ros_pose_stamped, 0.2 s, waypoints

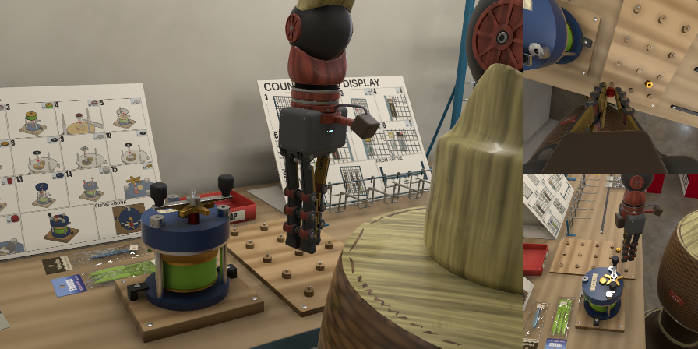R 278 -192 103, 1 1 -100, -33 -95 -1, 17. Camera 84 472 385, 36 -89 -28, -93 -38 2
pose: {position: {x: 0.2780, y: -0.1922, z: 0.1026}, orientation: {x: -0.986, y: 0.166, z: -0.002, w: 0.004}}
gripper: {position: 0.0167}

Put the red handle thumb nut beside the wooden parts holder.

pose: {position: {x: 0.2739, y: -0.1953, z: 0.0781}, orientation: {x: -0.944, y: 0.330, z: -0.003, w: -0.001}}
gripper: {position: 0.0099}
